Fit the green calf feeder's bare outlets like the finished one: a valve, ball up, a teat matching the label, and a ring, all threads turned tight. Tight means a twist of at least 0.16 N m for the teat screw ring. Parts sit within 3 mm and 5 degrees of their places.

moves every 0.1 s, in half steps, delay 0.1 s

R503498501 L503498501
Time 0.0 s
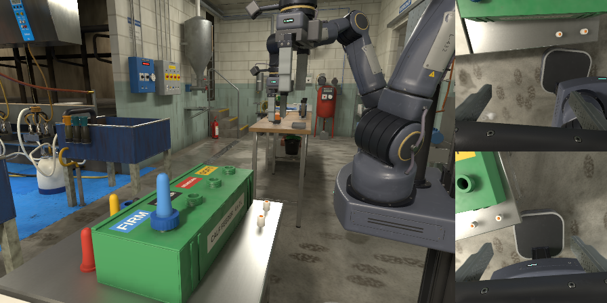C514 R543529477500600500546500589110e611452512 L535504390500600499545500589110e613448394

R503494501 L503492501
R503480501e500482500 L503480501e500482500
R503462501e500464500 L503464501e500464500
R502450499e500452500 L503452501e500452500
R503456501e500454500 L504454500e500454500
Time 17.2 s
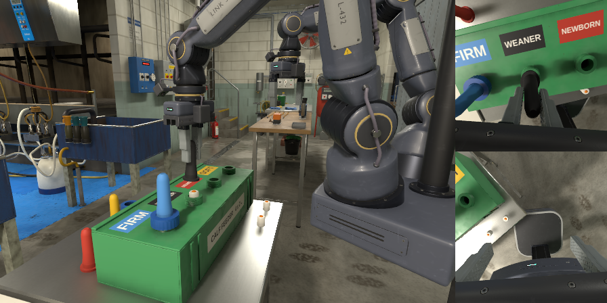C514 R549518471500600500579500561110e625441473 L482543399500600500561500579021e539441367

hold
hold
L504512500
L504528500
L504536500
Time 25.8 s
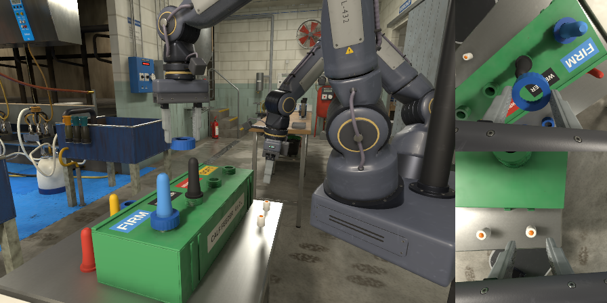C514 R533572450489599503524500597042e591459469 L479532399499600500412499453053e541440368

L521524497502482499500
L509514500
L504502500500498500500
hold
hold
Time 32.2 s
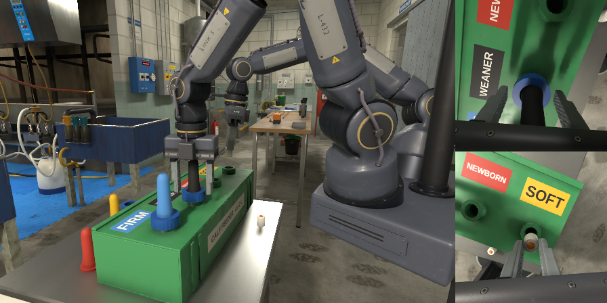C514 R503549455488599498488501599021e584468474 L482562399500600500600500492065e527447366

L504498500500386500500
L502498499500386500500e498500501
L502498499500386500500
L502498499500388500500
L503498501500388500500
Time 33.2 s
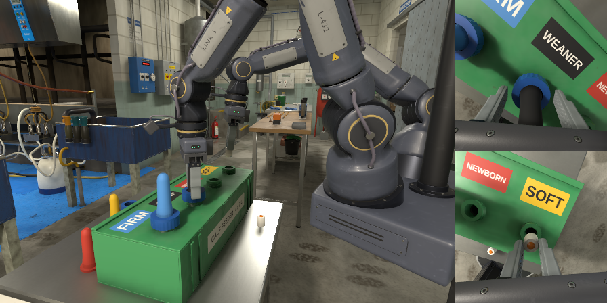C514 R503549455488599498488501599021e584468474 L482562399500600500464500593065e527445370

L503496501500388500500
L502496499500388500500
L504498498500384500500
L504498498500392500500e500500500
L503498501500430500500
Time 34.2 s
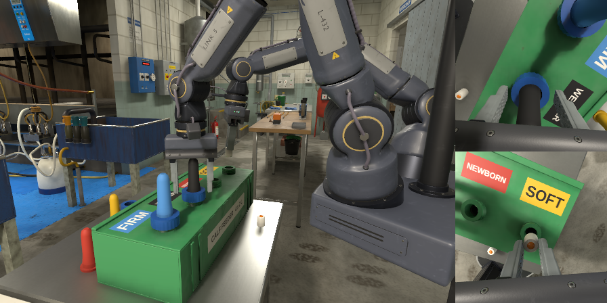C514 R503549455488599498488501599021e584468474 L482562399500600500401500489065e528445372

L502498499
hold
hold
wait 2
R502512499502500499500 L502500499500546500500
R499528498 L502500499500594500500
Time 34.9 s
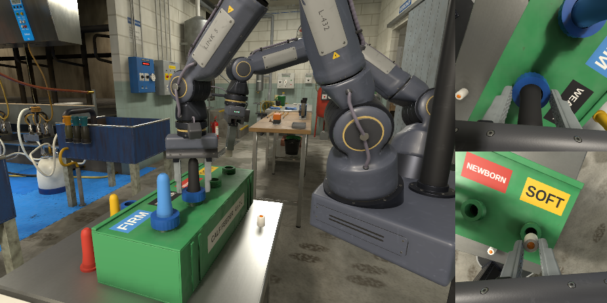C514 R503549455488599498488501599021e584468474 L483561399500600500401500489053e528445372

R499540498 L502500499500618500500
R501542497 L502500499500618500500
R504536498 L502500499500616500500
R503528501 L502500499500618500500
R503522501 L500500500500618500500
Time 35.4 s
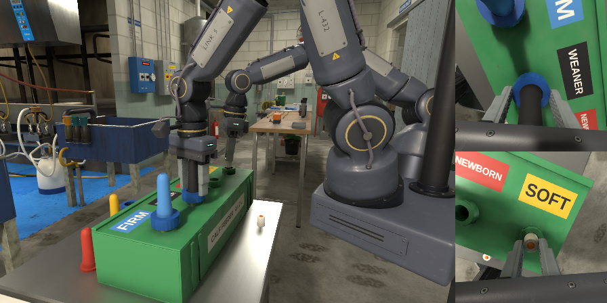C514 R503558455488599499488500599021e581472474 L483562399500600500432500574053e528445371

R503516501 L500500500501618502500
R503510501 L500500500501616502500
R503508501 L500500500501620502500e493506488
L500500500501616502500
L500500500501616502500
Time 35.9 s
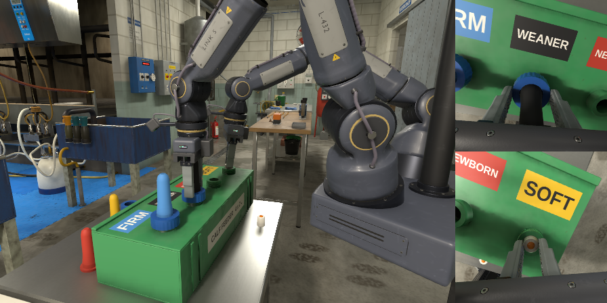C514 R503562455488599499488500599021e580473474 L483562399500600500530500595053e527446369

L501502502500620500500
L501502502500618500500
L501502502502618499500
L501502502502618499500
L501502502502618499500
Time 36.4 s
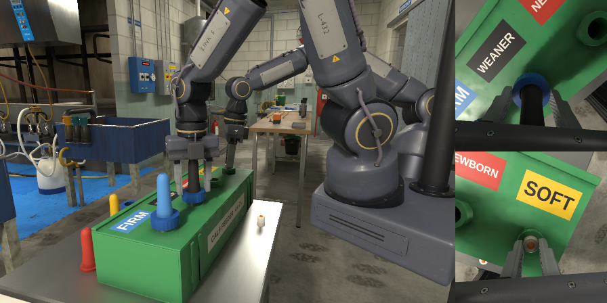C514 R503562455488599499488500599021e580473474 L483562398500600499597500523053e526447367

L501502502502616499500e494508485
L503502501502618499500
L503502501500620500500
L503502501500618500500
L503502501500620500500
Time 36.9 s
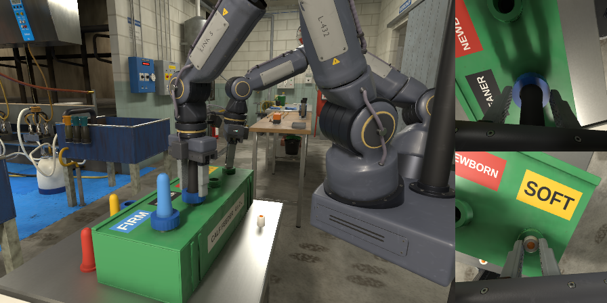C514 R503562455488599499488500599021e580474474 L482562399500600500569500428053e526448364

L503502501500618500500e492510481
L503502501500614500500
L503502501500590500500
L503502501500560500512
L503502501500532500500
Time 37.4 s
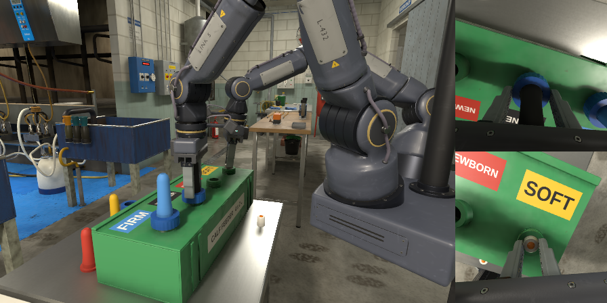C514 R503562455488599499488500599021e580474474 L482562399500600500480500402053e525449361

hold
hold
hold
hold
L504498500500492500500
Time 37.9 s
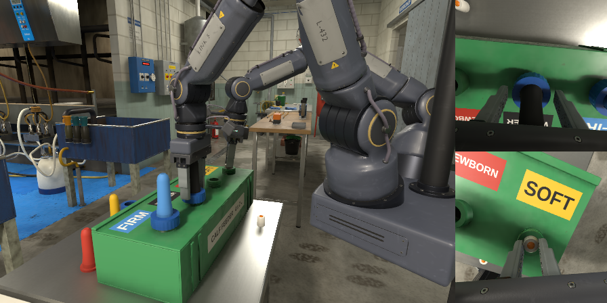C514 R503562455489599499488500599021e580474474 L482562399500600500466500406065e524450360

L504498498500456500500
L502498499500416500500
L503498501500394500500
L503498501500390500500
L503498501500386500500
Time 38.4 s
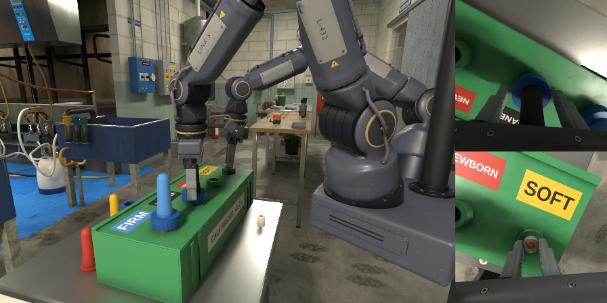C514 R503562455488599499488500599021e580473474 L482563399500600500514500401065e525449362

L502498499500388500500
L502498499500388500500
L502498499498390501500
L503498501498388501500
L503498501500388500500e500498504
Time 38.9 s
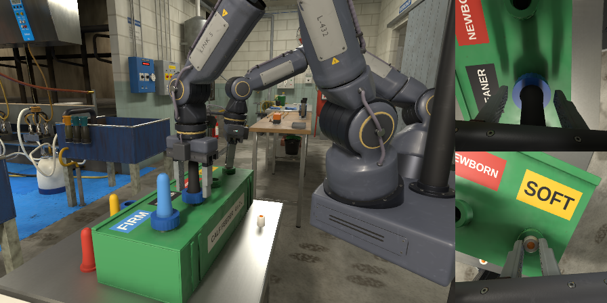C514 R503562455488599499488500599021e580473474 L482562399500600500591500458065e526447365

L503498501500388500500
L502498499500388500500
L503498501500386500500
L502498499500388500500
L504498498500388500500
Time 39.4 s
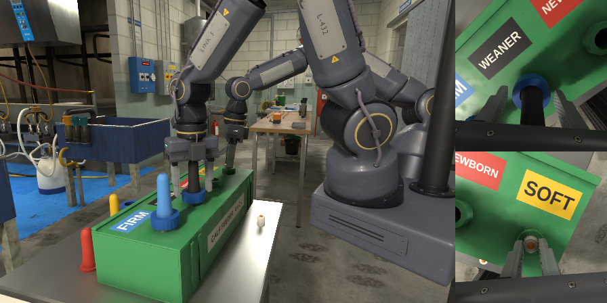C514 R503562455488599499488500599021e580473474 L482562399500600500585500553065e526447367

L502498499500388500500
L503498501500388500500
L503498501500388500500
L503498501500388500500e501500502
L503498501500390500500
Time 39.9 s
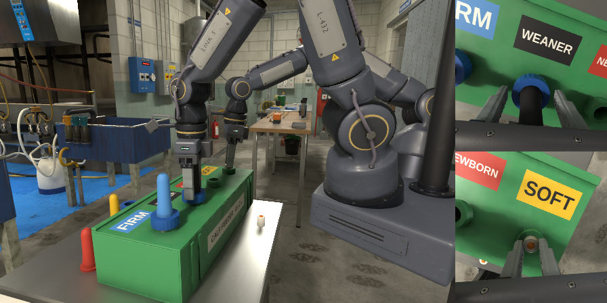C514 R503562455488599499488500599021e580473474 L482562399500600500501500600065e527446370

L502498499500390500500
L502498499500388500500
L502498499500388500500
L503498501500390500500
L503498501500390500500
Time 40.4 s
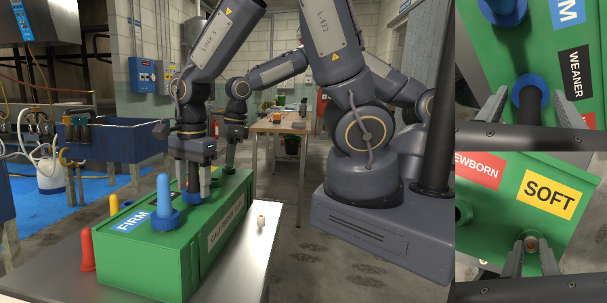C514 R503562455488599499488500599021e580474474 L482562399500600500417500556065e527445371

L504498500500388500500
L504498498500388500500
L502498499500394500500
L502498499500432500500
L503498501500472500500
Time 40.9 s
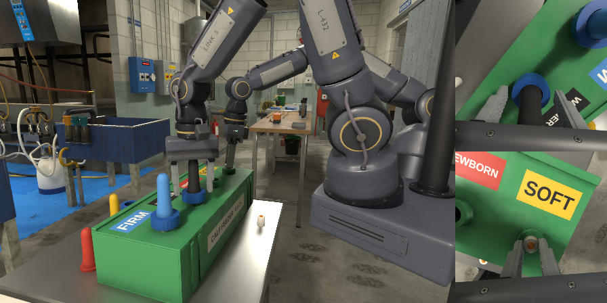C514 R503562455488599499488500599021e580474474 L482562399500600500407500464065e528445373

hold
L502498499498500501479
hold
L504498500500500500500
hold
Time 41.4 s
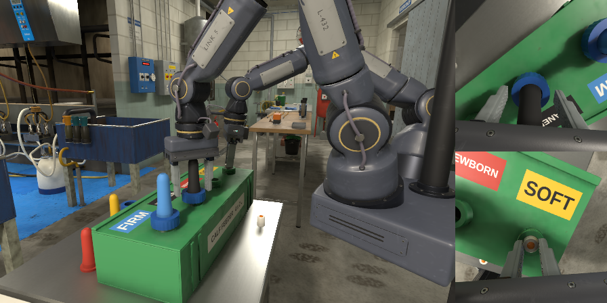C514 R503562455488599499488500599021e580474474 L482562399500600500412500452065e528445374

L502498499
hold
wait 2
L502500499500546500490
L502500499500592500500e495504487
L502500499500614500500
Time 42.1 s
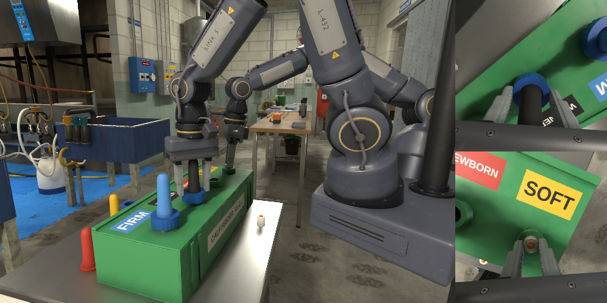C514 R503562455488599499488500599021e580474474 L482562399500600500408500462052e528445374

L502500499500616500500
L502500499500618500500
L502500499500618500500
L502500499500618500500
L502500499500618500500
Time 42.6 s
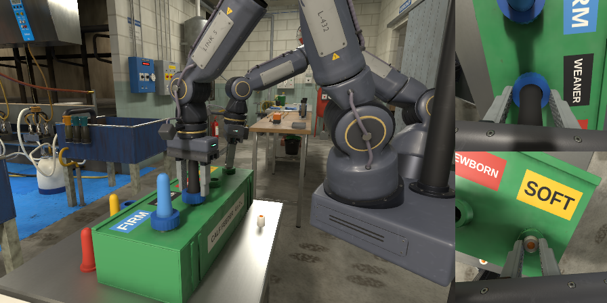C514 R503562455488599499488500599021e580474474 L483562399500600500419500559052e527445371

L500500500500618500500
L500500500500616500500
L500500500500616500500
L500500500501616502500
L500500500501618502500
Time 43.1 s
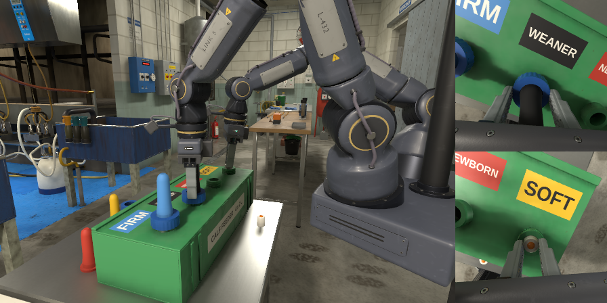C514 R503562455488599499488500599021e580474474 L483562399500600500510500599052e527446369

L500500500500618500500e494506485
L501500502500618500500
L501500502503618501500
L501500502503618501500
L501500502500616500500
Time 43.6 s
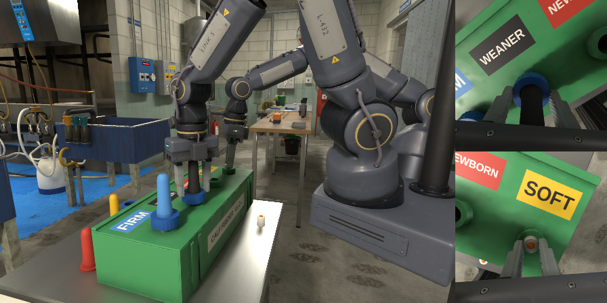C514 R503562455488599499488500599021e580474474 L483562398500600500591500541052e526447367

L501500502500618500500
L501500502502618499500
L503500501502618499500
L503500501502618499500e493508483
L503500501500618500500
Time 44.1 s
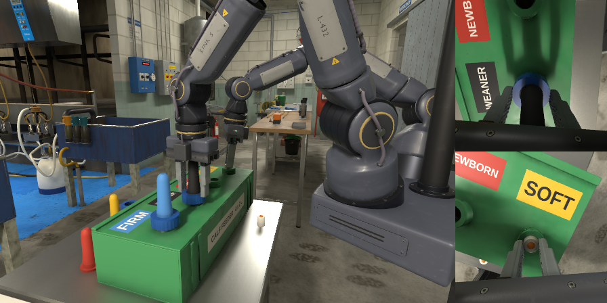C514 R503562455488599499488500599021e580474474 L482563398500600500583500444052e526448365

L503500501500612500500
L503500501500588500500
L503500501500558500500
L503500501500530500500
hold
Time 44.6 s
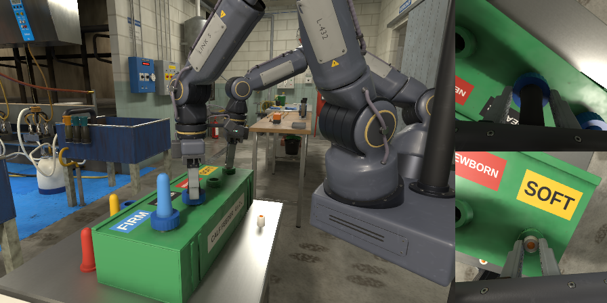C514 R503562455488599499488500599021e580474474 L482563399500600500516500401052e525449362

hold
R502502499500500500521 L503500501500508500518
hold
hold
hold
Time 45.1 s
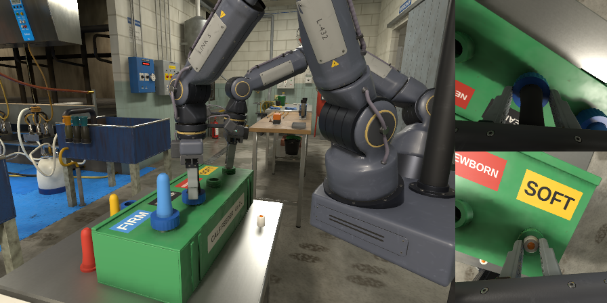C514 R503563455489599499488500599029e580474474 L482563399500600500512500401052e525449362

hold
hold
R504496498 L502496499500500500500
R512488493501498502500 L494484497500490500500
R527478483501496502500 L482470492500478500500
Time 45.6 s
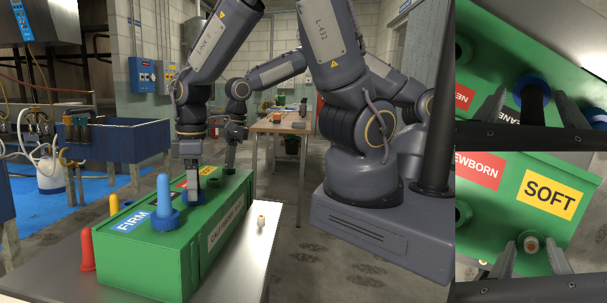C514 R503563455489599499488500599042e580474474 L482563399500600500509500400070e525449362

R551480463500494500500 L454468482500464500500
R572492447500494500500e530460497 L426476472500452500500
R582504437500494500500 L406492465500448500500
R583512432500494500500 L398500464500446500476
R575518429499492498500 L396506463501446502500e440552487
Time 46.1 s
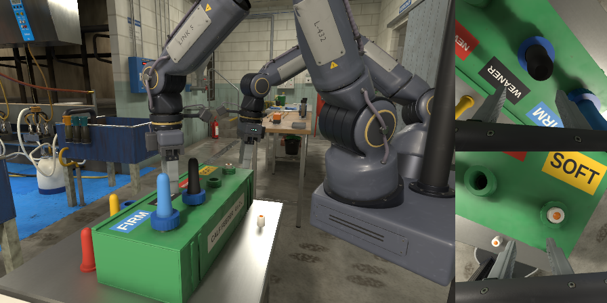C514 R516560445488599499484499599042e587464473 L468557394501600500541500409070e521451361

R563522427499492498500 L393510463499446503500
R527528433500494500500 L398516464498448501500
R497536440500494500500 L402520467498448501500
R486542462500494500500 L410532469501448502500
R493538479 L421540472499448503500
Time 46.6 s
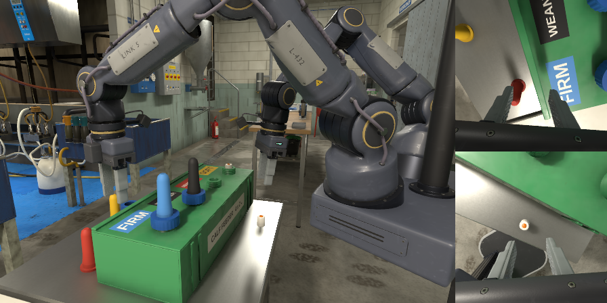C514 R527567428488599498478499598042e586462464 L440561384501600500578499438046e505466360

R499522494498498501500 L449544482499458503500
R502506499 L477538492498470501500
L494522497500484500500
L500506500501494502500
hold
